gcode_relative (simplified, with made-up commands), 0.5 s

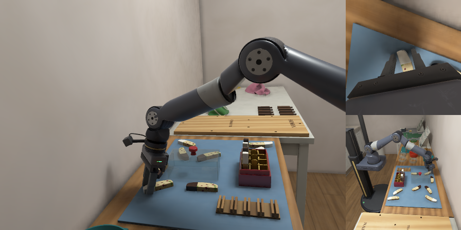R 736 -53 26, 21 18 -96, 67 -75 1, 42. Base. Camera 360 604 463, 37 -89 -27, -93 -36 -8

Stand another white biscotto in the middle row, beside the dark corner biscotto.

G91 G1 X-0.1 Y0.1 Z-1.8 A-0.5 B0.0 C0.0 S23.9
